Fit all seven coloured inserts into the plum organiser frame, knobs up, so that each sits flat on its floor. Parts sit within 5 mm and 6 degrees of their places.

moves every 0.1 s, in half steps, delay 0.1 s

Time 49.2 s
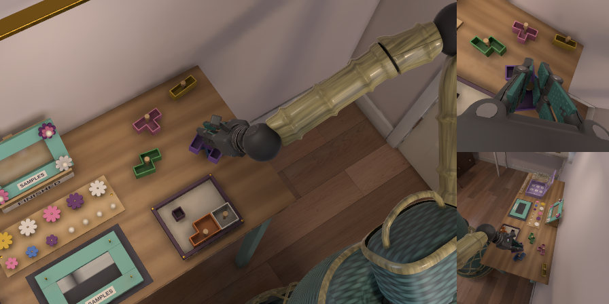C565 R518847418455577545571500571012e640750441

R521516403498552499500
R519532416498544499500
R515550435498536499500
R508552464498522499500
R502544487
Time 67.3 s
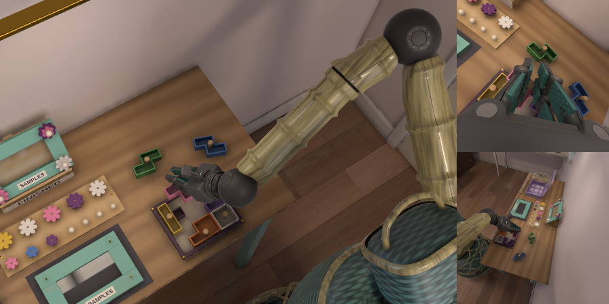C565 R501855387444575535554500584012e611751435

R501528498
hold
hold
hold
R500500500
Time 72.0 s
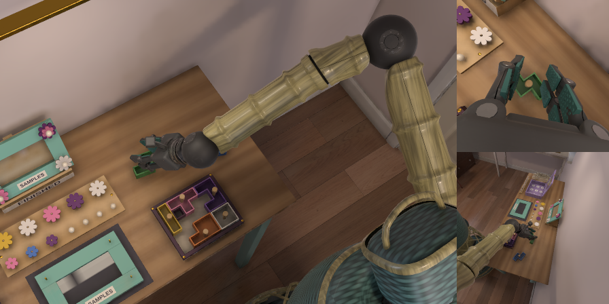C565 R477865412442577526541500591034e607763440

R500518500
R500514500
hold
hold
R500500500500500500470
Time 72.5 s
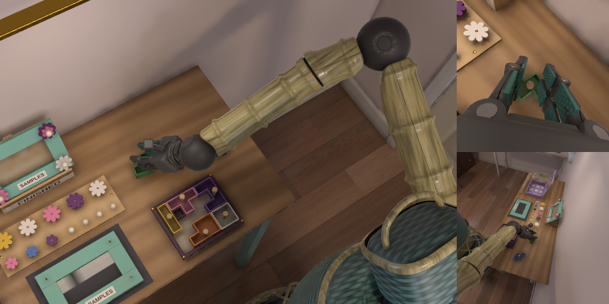C565 R476869412442577526541500591030e606766441

R500500500
hold
hold
hold
hold
R500478500
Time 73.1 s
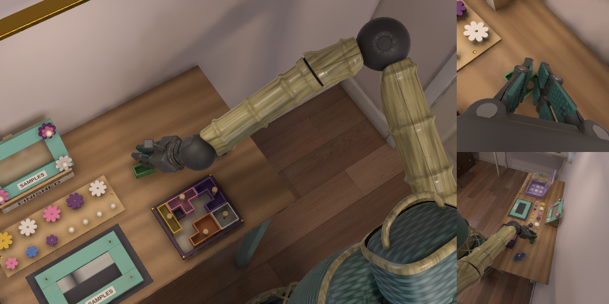C565 R476869412442577526541500591012e606766441

R502454497
R512430489500498500500
R525418478500494500500
R547428459500492500500
R567452441501490498500
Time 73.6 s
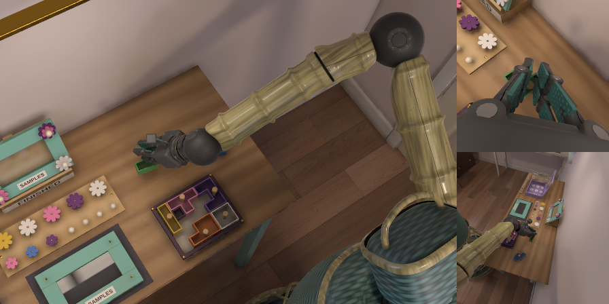C565 R479855410441577525540500592012e612757438

R577474434500490500500
R583490428500490500500
R585502429500490500500
R583512428498490499500
R573530436498492499500
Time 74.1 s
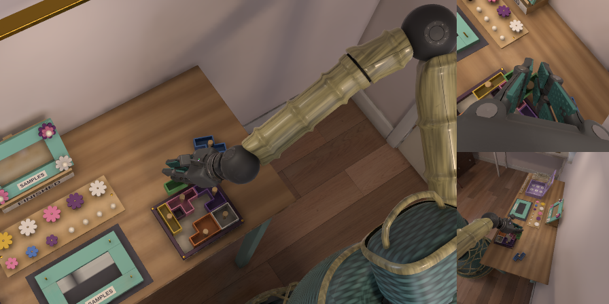C565 R500848392439576520531500595012e625748437

R558546450499494497500
R533554469499496497500
R511548488
R501528498
hold
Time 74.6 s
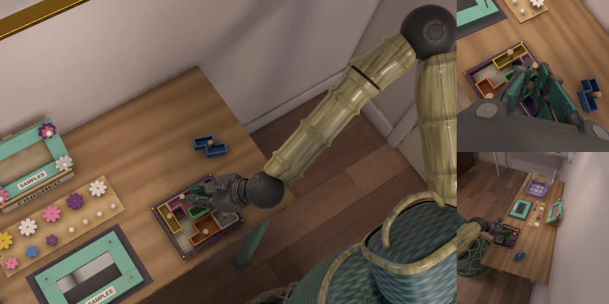C565 R512859381439577517527500596012e625754441

hold
hold
hold
R497500501499498502500
R497502501
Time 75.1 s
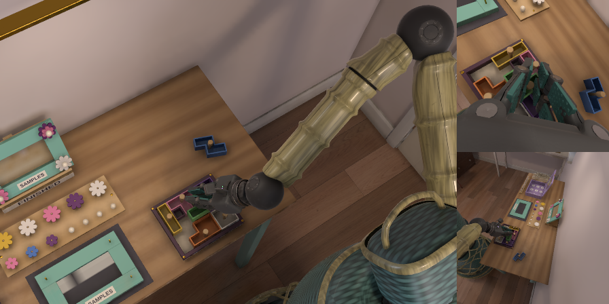C565 R513860381439577517526500596012e625755442

R497506501
R498510499
R498512499
R500512500
R500512500
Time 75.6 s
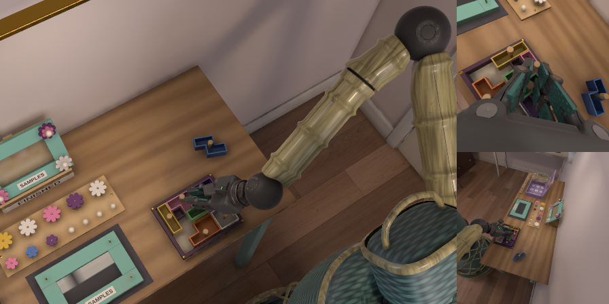C565 R512862381438577516526501597012e624758443

R500510500
R500510500
R500512500
R500512500
R500510500
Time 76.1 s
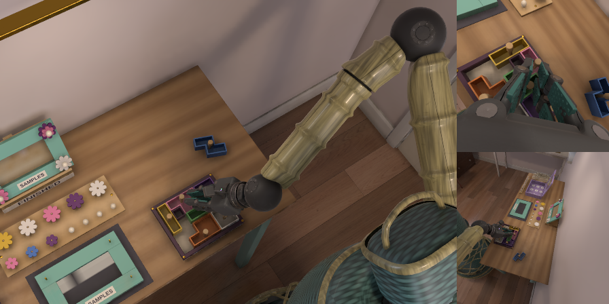C565 R512865382438577516526501597012e623760444

R500510500
R500510500
hold
R501502498
hold
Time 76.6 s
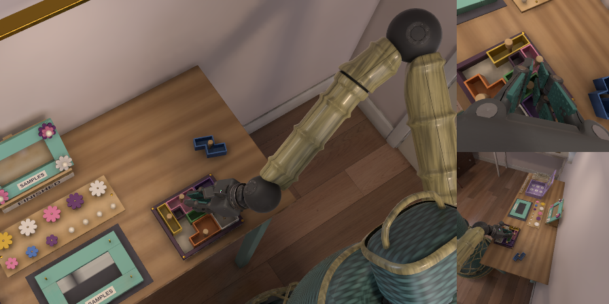C565 R512868382438577516526501597012e622762445

R498500499
hold
R500500500500500500514
hold
hold
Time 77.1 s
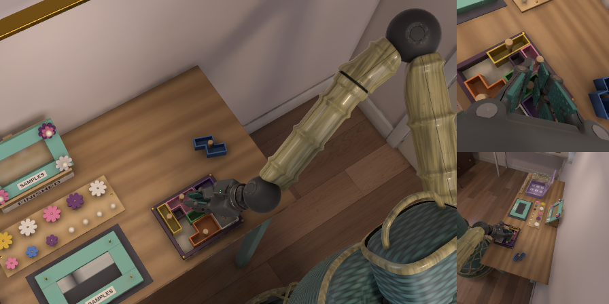C565 R512868381438577516526501597014e622762445

hold
hold
hold
R500480500
R501460506500498500500
R506448533500492500500
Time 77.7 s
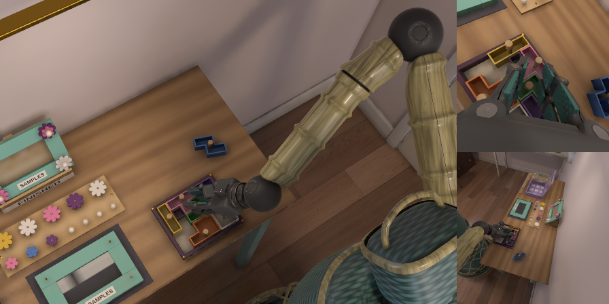C565 R512865382438577516526501597026e622761444

R512452564500484500540
R517468589499474497540
R520484598499470497540
R517494592499472497537
R517500582501474498500
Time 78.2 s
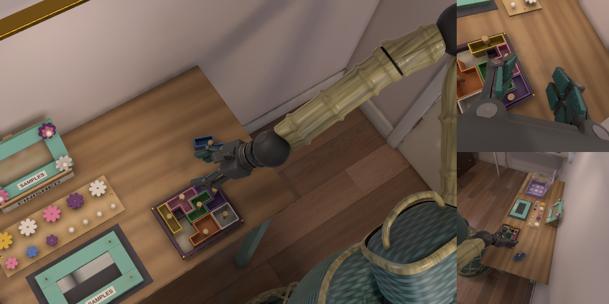C565 R516857401437578503506501600073e644750442

R515502573501478498500e516446462
R511506568501482498500e520486492
R509510564501484498500e548556540
R513520559501484498500e560594561
R513526545501488498500e545578548
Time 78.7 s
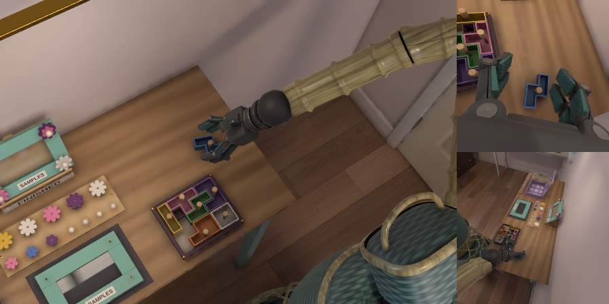C565 R519858420438578492488501599075e654747440

R506526526501494498500e518548527
R500516510e504520512
R499506502e499504502
Re498498499
hold
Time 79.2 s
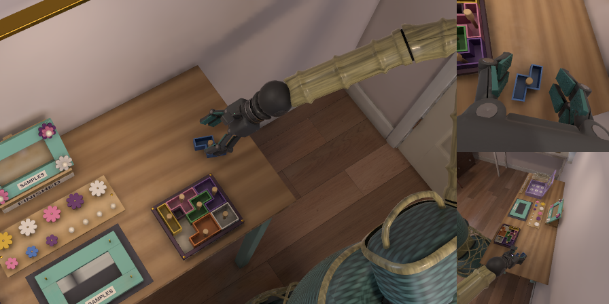C565 R520863426439579489483500599075e660759447

R497502498500498500460
R488516497500498500460
R482528498500500500460
R487528498500500500478e468492497
R497518498e481492496
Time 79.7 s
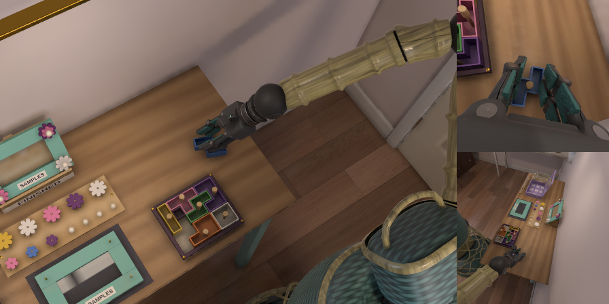C565 R518867425439579489483500598030e656760448

R501508498e494496498
Re498500499
hold
R500498500500500500470
hold
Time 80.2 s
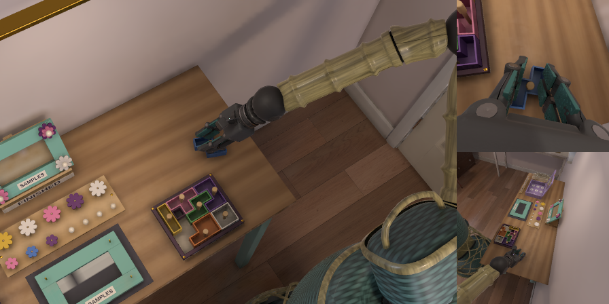C565 R518868425439578489482500598018e654759448

R500500500
hold
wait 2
R500482500
R499458497500502500500
R496432488500512500500
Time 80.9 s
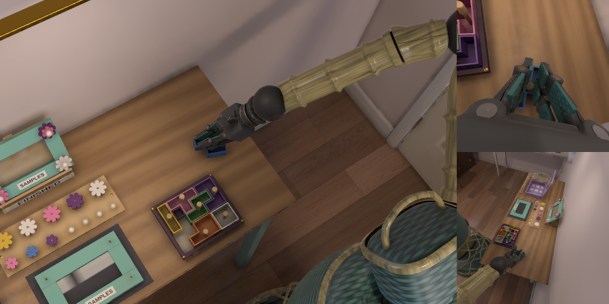C565 R518867425439578489483500598012e655759448

R493422478500522500500
R489438466503526499500e461386422
R489462456501526498500e456412433
R489476456500524500500e471462468
R487478452499528502500e487506505
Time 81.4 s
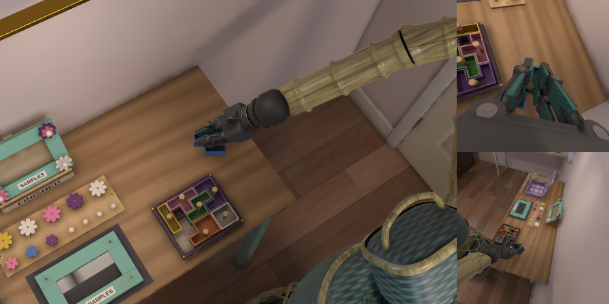C565 R516852418438579501501500600012e649737433

R485486437499536502500e478538529
R481490424499542502500e449530518
R477494414499548502500e414502492
R477496407500552500500
R477500402500554500500
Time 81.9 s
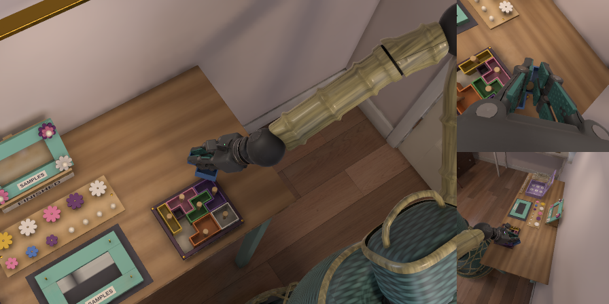C565 R511848398443578524539500592012e631739432

R478502400499554502500
R477504402500552500500
R479510403500550500500
R482528413500544500500e375512432
R485546429500536500500e388532451
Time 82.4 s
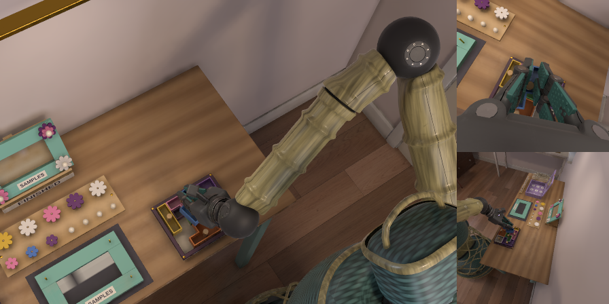C565 R506849374459578547575500566012e601733414

R491552460497522501500e420532468
R497544483e457522485
R501526498e484514499
Re496508502
hold
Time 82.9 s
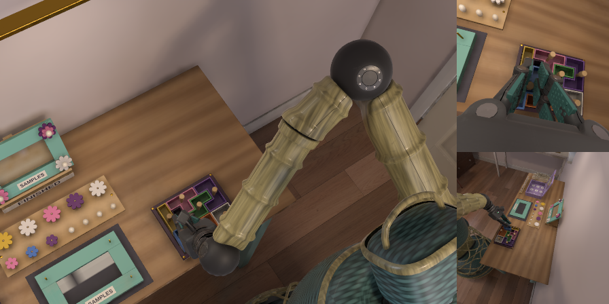C565 R504860364468578553586500552012e583740407

hold
R500500500
R502502501501500498500
hold
R500504500
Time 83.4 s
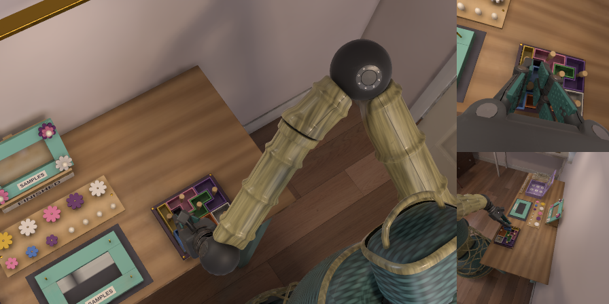C565 R505860365468579553585499552012e583740407

R500508500
R500512500
R501512498
R501510498
R502510501
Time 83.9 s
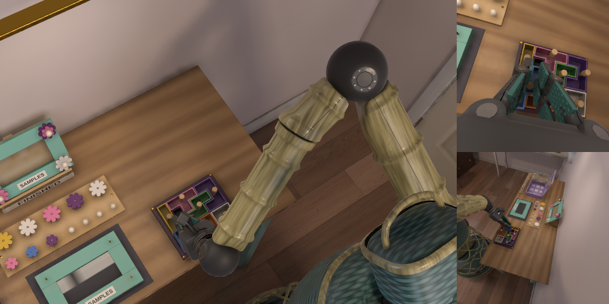C565 R505863364468579553585499552012e581741407

R501512503
R500512500
R498512499
R498512499
R501510498
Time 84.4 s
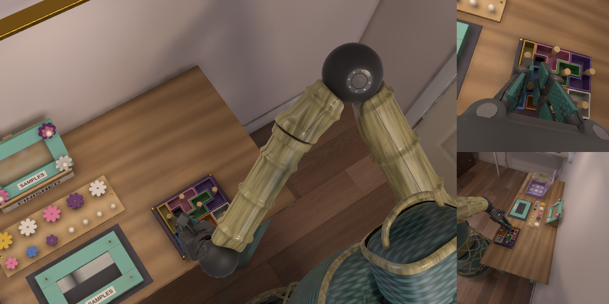C565 R505866365468579553585499552012e580743407

R501510498
R500508500
hold
hold
R500500500500502500514
hold
